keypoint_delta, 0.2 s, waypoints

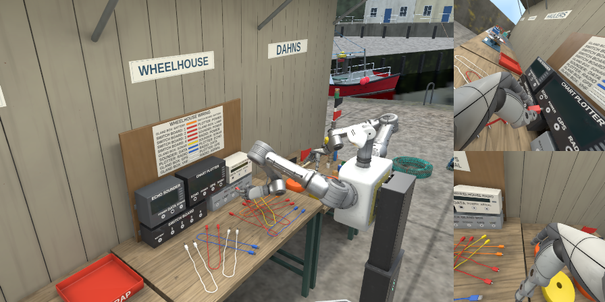R 531 915 1920, -39 91 -17, -40 0 92, 71, tips 9 -10 133, 17 108 136, 7 47 81, -11 44 71. L 46 927 1635, -72 25 64, 66 -1 75, 1, tips 16 -37 134, 18 -61 135, 7 -48 68, -11 -47 60. Base. Camera 1168, -1 38 92, 100 3 0

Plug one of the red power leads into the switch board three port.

R500501501501499495498500504t500500500i500505498m500500500r500500500 L523444484493477499499477506t504461480i508538477m500500500r500500500 B500500500
